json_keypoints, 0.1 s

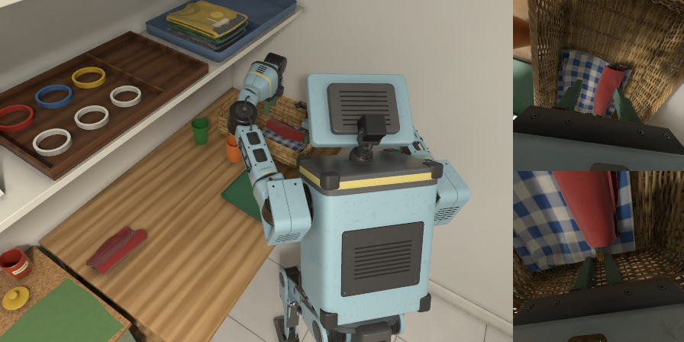R 555 -12 847, -1 0 -100, 72 -69 -1, 21. L 653 149 954, 0 0 -100, 78 -63 0, 58. Base. Camera -498 493 1867, 65 -18 -74, -19 -98 7
{"right": {"points": [556.0, -12.4, 966.7, 540.4, 2.4, 846.9, 570.1, -25.9, 846.6]}, "left": {"points": [653.5, 148.7, 1073.9, 683.5, 124.0, 953.8, 622.8, 173.5, 954.0]}, "base": [0.0, 0.0, 0.000]}

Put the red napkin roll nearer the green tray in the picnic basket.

{"right": {"points": [555.2, -12.7, 952.7, 539.5, 1.9, 832.9, 569.2, -26.4, 832.6]}, "left": {"points": [653.6, 148.7, 1073.9, 683.6, 124.0, 953.8, 622.9, 173.5, 954.0]}, "base": [0.0, 0.0, -0.001]}
